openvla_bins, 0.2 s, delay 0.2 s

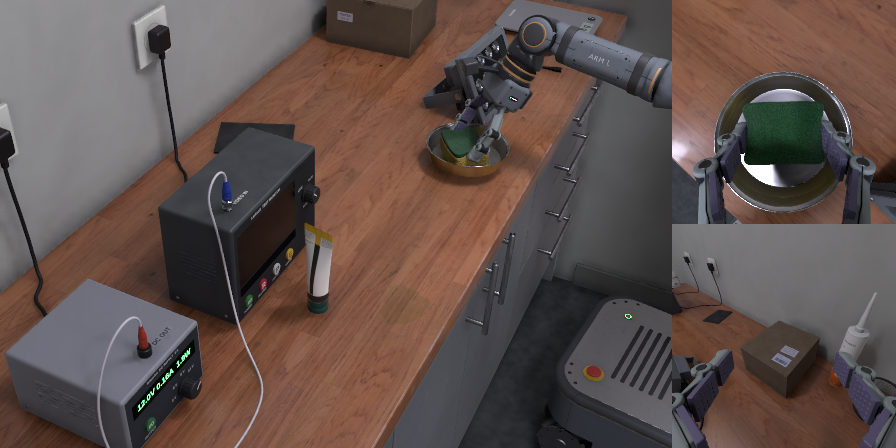R 338 -708 1926, -94 34 -2, -23 -59 77, 106. L 236 -148 1611, -50 75 44, -23 -60 77, 77. Camera 910, 2 -79 -61

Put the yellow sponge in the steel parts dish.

128 128 128 128 128 128 255 128 128 128 128 128 128 183
